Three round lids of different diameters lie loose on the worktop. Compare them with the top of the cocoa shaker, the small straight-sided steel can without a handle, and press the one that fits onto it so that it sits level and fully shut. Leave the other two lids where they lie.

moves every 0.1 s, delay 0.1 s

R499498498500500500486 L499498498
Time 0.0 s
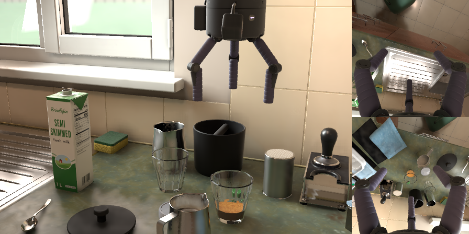C516 R520539400500600500407500463102e472427347 L363554425500600500407500463102e339443357

R497502503500501500500
R493508510500503500500
R487516520500504500500 L500499499
R482523529500505500500
R478529536501505500500 L500499499
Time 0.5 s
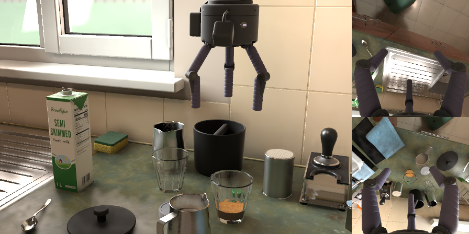C516 R517543406500600499406500466088e474429350 L363554425500600500407500463102e339443357

R476534540501506500500
R475537541501506500500
R475538541501506500500
R475540540501505500500
R476542539501505500500
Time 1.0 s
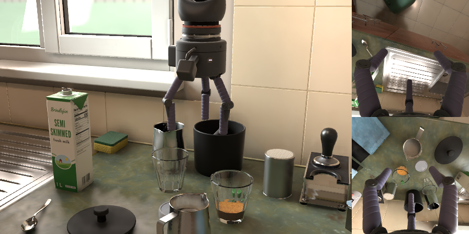C516 R507559423500600499403500474088e480438365 L364554425500600500407500463102e339443357

R478544536501505500500
R480546533501506500500
R484543525501506500500
R488539518501506500500
R493530510501506500500
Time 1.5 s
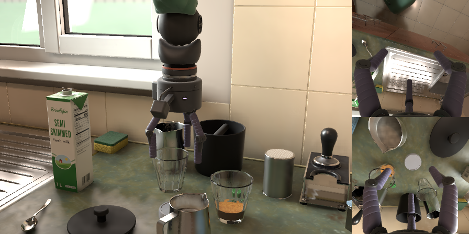C516 R500578437500600500402500482088e483451380 L364554425500600500407500463102e339443357

R496521504501505500500
R498512501501504500500
hold
hold
hold
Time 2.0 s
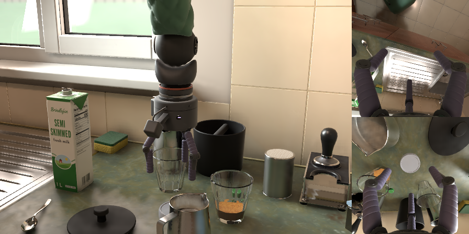C516 R499584438499600500401500488088e484456384 L363554425500600500407500463102e339443357

hold
hold
R499497498
R499496497
R499496497
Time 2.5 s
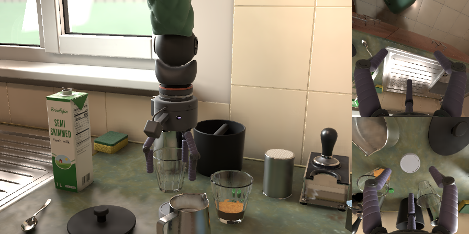C516 R499584438500600500401500488088e484455384 L364554425500600500407500463102e339443357

hold
hold
hold
R500505499
R500514499
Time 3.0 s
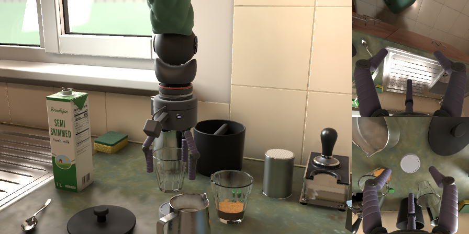C516 R499584438500600500401500488088e484455383 L364554425500600500407500463102e339443357

R499526498
R499534499
R499540498
R500541499500500499500
R500536498
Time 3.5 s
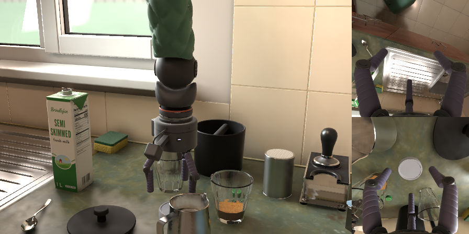C516 R499599438499600500401499488088e487465389 L364554425500600500407500463102e339443357

R500529499
R499519499
R499511499
hold
hold
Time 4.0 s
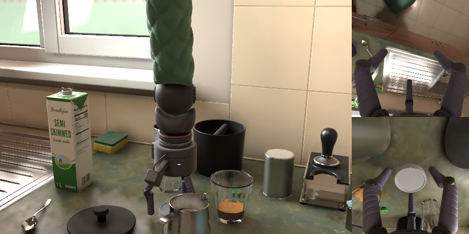C516 R499608438500600500401500488088e488472392 L363554425500600500407500463102e339443357

hold
R500498499500500500460
R499498499500500500460
R499498499500500500460
hold
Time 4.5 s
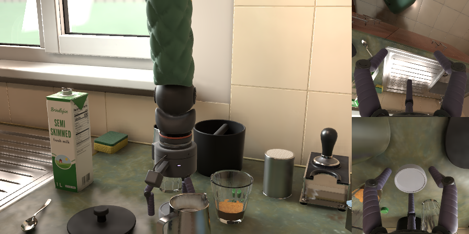C516 R499608438500600500401500488077e488472392 L364554425500600500407500463102e339443357

R500498498500500500460
R500499498500500500490
R500499498500500500490
R499499499500500500490
hold
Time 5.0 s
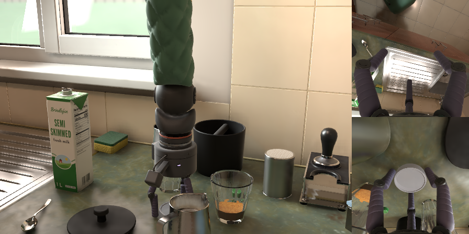C516 R499608438500600500401500488071e488472392 L363554425500600500407500463102e339443357

hold
hold
hold
R500491498
R500482499
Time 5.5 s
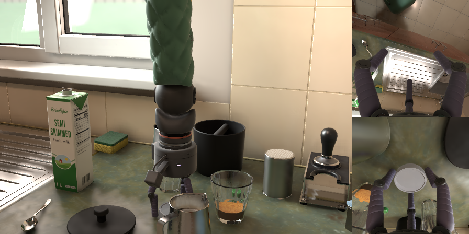C516 R499607438500600500401500488071e488472392 L364554425500600500407500463102e339443357

R502467500
R503455500
R507444502
R512436504
R520434508
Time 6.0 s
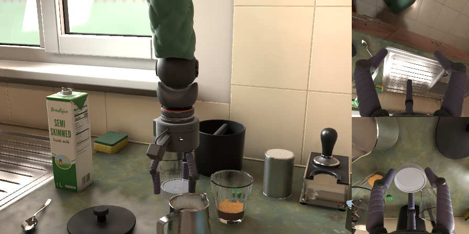C516 R501590439500600500401500488071e486460386 L363554425500600500407500463102e339443357

R529436512
R540444516
R549454521
R556468524
R561480526
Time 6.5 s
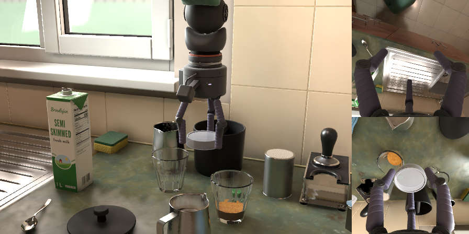C516 R518568446500600500401500488071e488454383 L364554425500600500407500463102e339443357

R564489527
R565495527
R563499527
R560501525
R551503521
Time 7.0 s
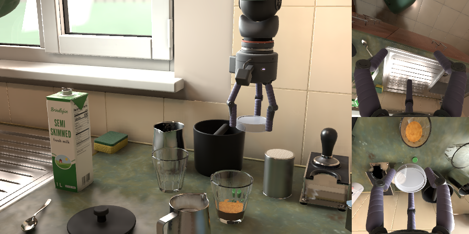C516 R544566458499600499401499488071e497472392 L364554425500600500407500463102e339443357

R541505517
R527506511
R516506506
hold
R502501499
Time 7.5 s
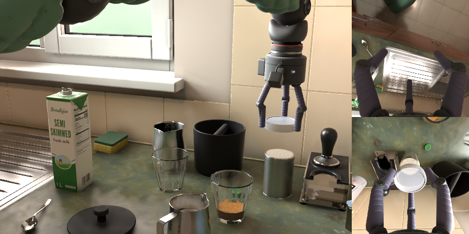C516 R557569464500600500401500488071e502490397 L364554425500600500407500463102e339443357

hold
hold
hold
hold
R499504498
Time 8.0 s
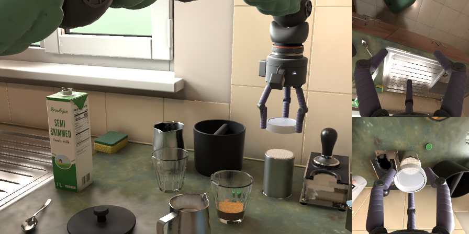C516 R557569464500600500401500488071e502491397 L364554425500600500407500463102e339443357

R499510497
R499519497
R499524497
R499526497
R499523498
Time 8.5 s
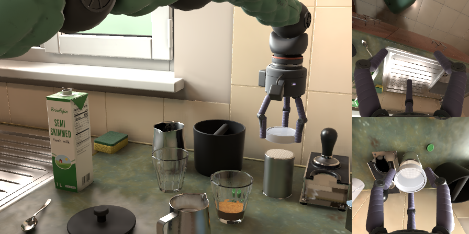C516 R557577463500600499401500488071e502495398 L364554425500600500407500463102e339443357

R499515498
R498510498
R498504498
R498502498
R499500498
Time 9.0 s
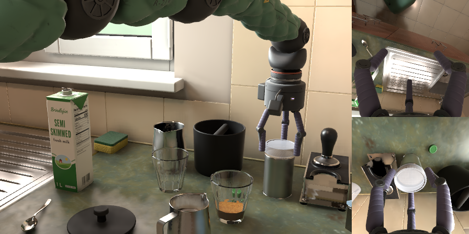C516 R557582463500600500401500488071e503498398 L363554425500600500407500463102e339443357

hold
hold
hold
hold
hold
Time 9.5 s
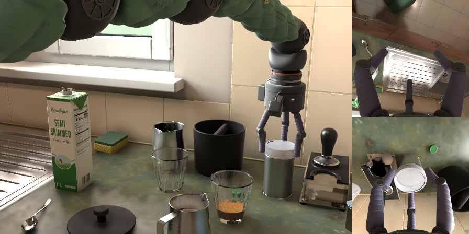C516 R557583463500600500401500488071e503498398 L364554425500600500407500463102e339443357

R498498497
hold
hold
R498497498
hold
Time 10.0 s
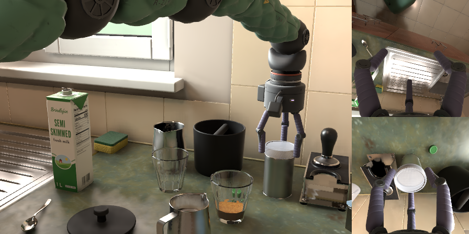C516 R557583463500600500401500488071e503498398 L364554425500600500407500463102e339443357

hold
hold
hold
R499498498
R499499498
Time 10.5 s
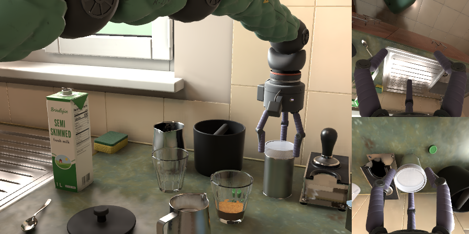C516 R557583463500600500401500488071e502498398 L364554425500600500407500463102e339443357

R499501498
R499502498
R499504498
R499505498
R499505498
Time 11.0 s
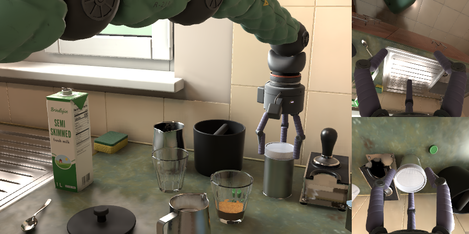C516 R557585463500600500401500488071e503499398 L364554425500600500407500463102e339443357

R498505498
R499505498
R499505498
R499505498
R498498498
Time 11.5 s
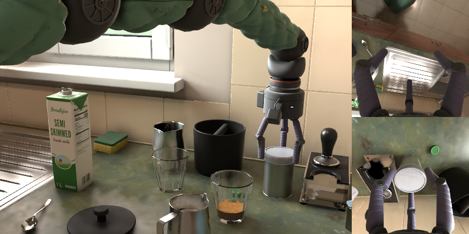C516 R557587463500600500401500488071e503501398 L363554425500600500407500463102e339443357

hold
hold
hold
hold
hold
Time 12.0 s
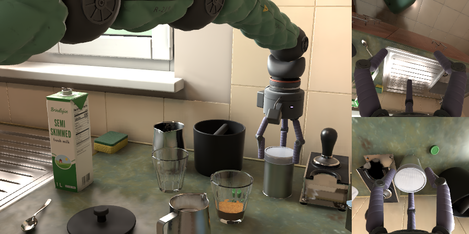C516 R557587463500600500401500488071e503501398 L364554425500600500407500463102e339443357

R499499497
R499501497
R498503497
R498506497
R498508497
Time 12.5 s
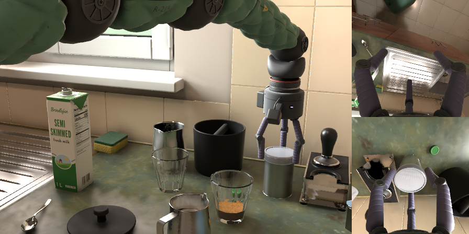C516 R557587463500600500401500488071e503501398 L363554425500600500407500463102e339443357

R498511497
R498513496
R497515496
R497517496
R497519496
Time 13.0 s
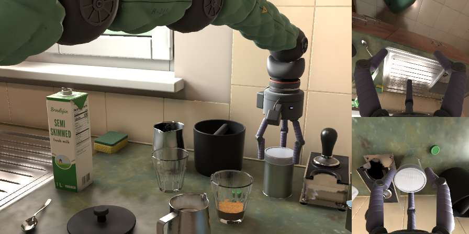C516 R557587463501600501401501488071e503501398 L363554425500600500407500463102e340443357

R497521496
hold
R497519496499501502500
hold
hold
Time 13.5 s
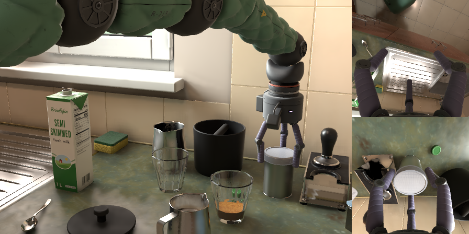C516 R557589464501600501401501488072e503503399 L363554425500600500407500463102e340443357

hold
R496508495
R496503495
R496498495
R496494495
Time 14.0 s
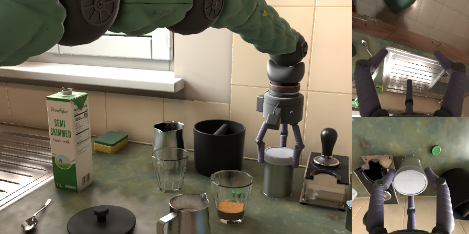C516 R557589464501600501401501488071e503501398 L364554425500600500407500463102e340443357

hold
R498493497
hold
hold
hold
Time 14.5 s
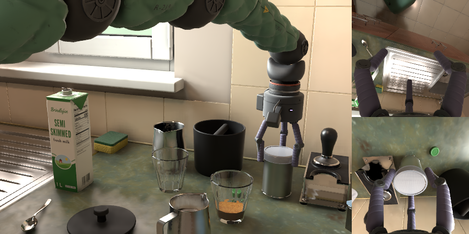C516 R556588463500600500401500488071e503500398 L363554425500600500407500463102e339443357

hold
R499499498
R499501498
hold
R499500498500500500512
